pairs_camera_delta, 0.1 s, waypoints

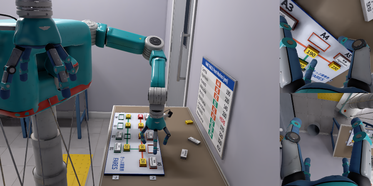R -192 -19 472, -3 94 34, 60 -26 76, 126, tips 0 -73 123, 72 0 123, 0 72 123, -72 0 123. L 64 211 1028, -3 94 35, 100 5 -4, 72, tips 0 42 123, 93 0 111, 0 -43 123, -94 0 111. Base. Camera 1435, 3 -94 -35

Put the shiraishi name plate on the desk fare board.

R: position x=+0 y=+0 z=+0 rotation rx=+0.2 ry=-0.4 rz=-0.4 index index_x=+0 index_y=+0 index_z=+0 | L: position x=+18 y=+2 z=+1 rotation rx=+0.4 ry=-10.5 rz=-3.9 grip=+1 thumb thumb_x=+0 thumb_y=+1 thumb_z=+0 index index_x=+3 index_y=+0 index_z=-3 middle middle_x=+0 middle_y=+0 middle_z=+0 ring ring_x=-3 ring_y=+0 ring_z=-2 | base forward=+0 left=+0 turn_left=+0.0
